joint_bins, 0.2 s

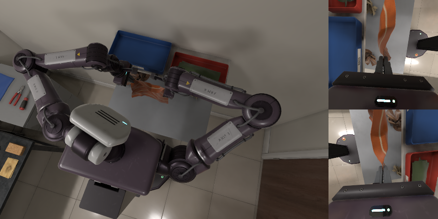R joints 130 37 -118 128 -60 13 89, 411 -89 1194, 17 14 -98, 99 0 17, 2. L joints 93 51 -79 128 -84 3 76, 410 110 1195, 17 -24 -96, -99 0 -17, 2. Torso joints 901. Base. Camera 66 -163 2041, 27 8 -96, 27 -96 0

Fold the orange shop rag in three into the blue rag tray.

128 128 128 128 128 128 128 7 128 128 128 128 128 128 128 6 129 128 128 128
